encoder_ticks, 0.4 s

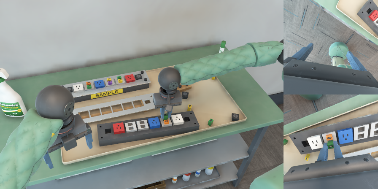R joints 109 42 -104 117 102 -83 -85, 665 -107 85, 0 0 -100, 38 93 0, 19. L joints 119 68 -84 122 -62 110 -120, 544 346 313, 0 0 -100, 0 -100 0, 110. Torso joints 447. Camera 52 432 1004, 59 -40 -70, -55 -83 1
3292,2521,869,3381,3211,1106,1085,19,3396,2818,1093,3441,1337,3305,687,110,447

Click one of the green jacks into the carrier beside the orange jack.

3284,2521,866,3384,3200,1112,1088,8,3396,2818,1093,3441,1337,3305,687,110,447
